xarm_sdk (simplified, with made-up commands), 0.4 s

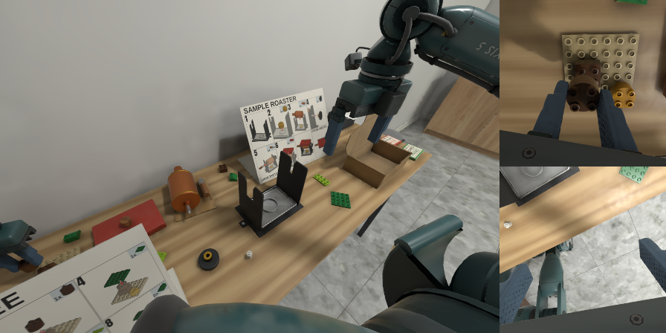R 339 -352 332, 0 0 -100, 0 -100 0, 110. L 488 390 81, 0 1 -100, -1 -100 -1, 31. Base. Camera 108 -31 549, 71 -28 -65, -37 -93 0
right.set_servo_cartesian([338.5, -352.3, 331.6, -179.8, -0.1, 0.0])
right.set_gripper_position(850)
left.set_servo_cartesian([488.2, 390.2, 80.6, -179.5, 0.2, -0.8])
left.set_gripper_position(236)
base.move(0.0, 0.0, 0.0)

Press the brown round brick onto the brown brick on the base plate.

right.set_servo_cartesian([338.5, -352.2, 331.7, -179.8, -0.2, 0.0])
left.set_servo_cartesian([488.1, 383.9, 73.8, -179.5, 0.2, -2.0])
left.set_gripper_position(0)
base.move(0.1, 0.0, 0.0)
